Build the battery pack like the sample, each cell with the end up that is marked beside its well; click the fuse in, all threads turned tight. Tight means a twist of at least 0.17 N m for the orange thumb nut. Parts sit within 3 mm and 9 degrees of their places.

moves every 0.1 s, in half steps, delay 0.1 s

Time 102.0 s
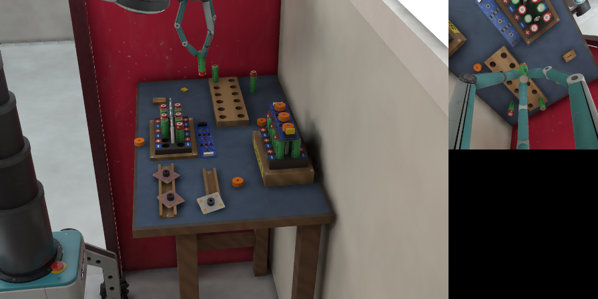C533 R481655593501600500451500587014t500488699i512507699m488507700e460581500

R464500376
R462500375
R463508378t500507498i489495496e457494378
R468534391
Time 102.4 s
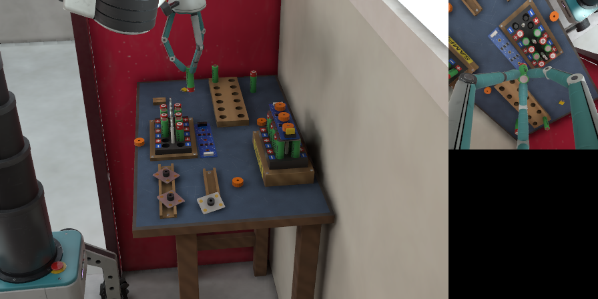C533 R475655571500600500451500587014t500488699i512507699m488507700e454581479

R474566412
R481594441
R488606468
R493592488
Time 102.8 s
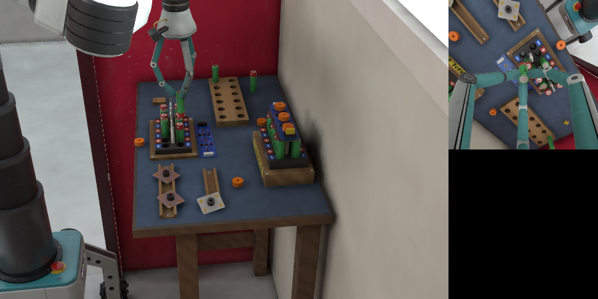C533 R470667556500600500451500587014t500488699i511507699m488507700e447587468

R497568497
R498536501
Rm511495496
hold
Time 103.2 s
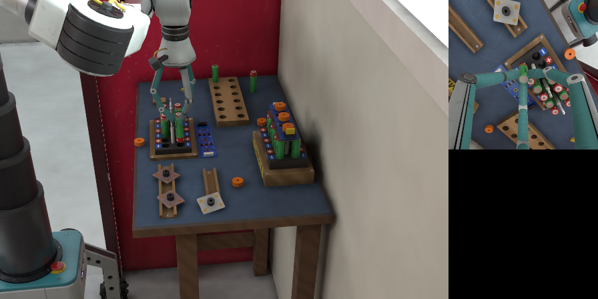C533 R470678555499600499451500587014t500488699i511507699m488507700e446591469

hold
hold
R497500503
R496502505
R496504505
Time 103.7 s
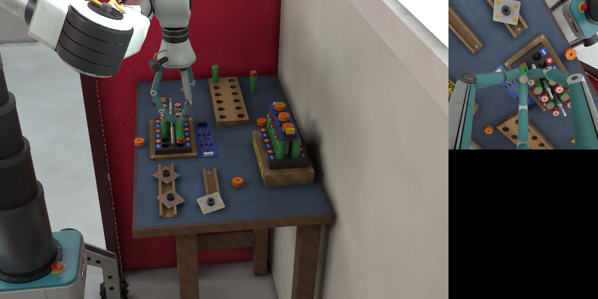C533 R470679555500600500451500587014t500488699i512507699m488507700e446591469

R497506503
R498516501
R498526501
R499530502
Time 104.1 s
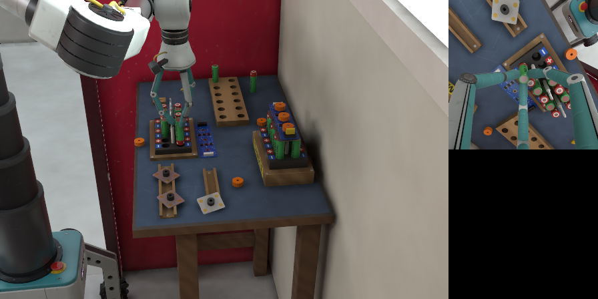C533 R470681555500600500451500587014t500488699i512507699m488507700e446593469

R500528500
R498518499501500498500
hold
R498500501
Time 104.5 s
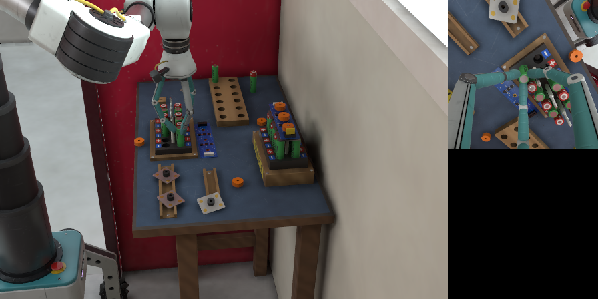C533 R470686555500600500451500587014t500488699i512507699m488507699e445595469

hold
hold
Rt500503499i494497498m505497498
Rt500501500i500500501m500500501
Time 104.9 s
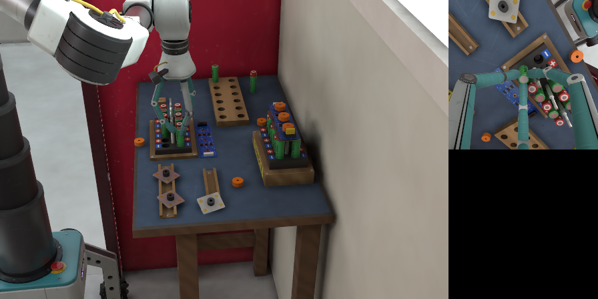C533 R470686555500600500451500587014t500488699i512507699m488507699e445595469

Rt500499500i501501500m499500500
Rt500498500i501501500m499501500
Rt500498500i502501499m499501499
Rt500498500m498501500
